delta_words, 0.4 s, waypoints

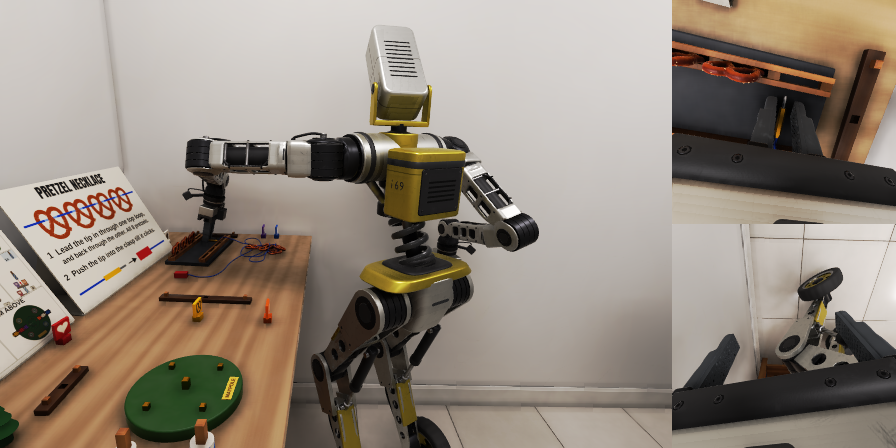R 398 547 1194, 1 100 1, 27 0 -96, 110. L -424 401 1196, -22 97 1, 5 0 100, 18. Base. Camera 1208, 1 27 96, 100 -4 0

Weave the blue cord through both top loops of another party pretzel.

R right 0 L right 26 down 1 near 1 tipnear 1 tipright 12 B500500500
